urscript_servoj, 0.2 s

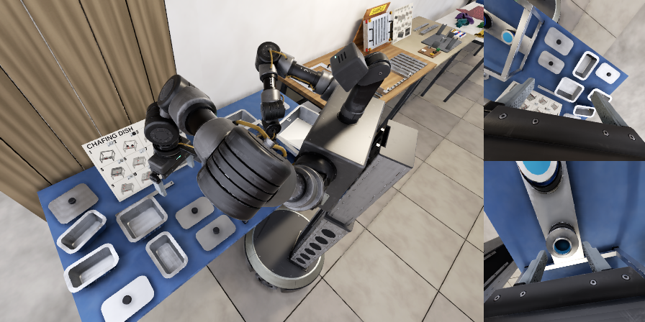R joints 102 -4 -113 133 -64 -7 -27, 309 -43 129, 0 0 -100, 94 -35 0, 68. L joints -11 140 23 115 -69 45 139, 401 422 432, 0 0 -100, 0 100 0, 110. Torso joints 745. Base. Camera 81 664 987, 27 -56 -78, -85 -51 7
servoj([1.7861, -0.0664, -1.9701, 2.3128, -1.1199, -0.1154, -0.4737]) # right
rq_move(97) # right
servoj([-0.2004, 2.4357, 0.3932, 2.0059, -1.1972, 0.7775, 2.4309]) # left
rq_move(0) # left
set_torso([0.745])
set_base([0.000, 0.000, 0.0000])

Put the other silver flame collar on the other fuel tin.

servoj([1.8982, 0.0428, -1.8877, 2.3185, -1.1187, 0.0088, -0.4116]) # right
rq_move(93) # right
servoj([-0.2026, 2.4376, 0.3951, 2.0052, -1.1961, 0.7779, 2.4329]) # left
set_base([0.000, 0.000, 0.0002])
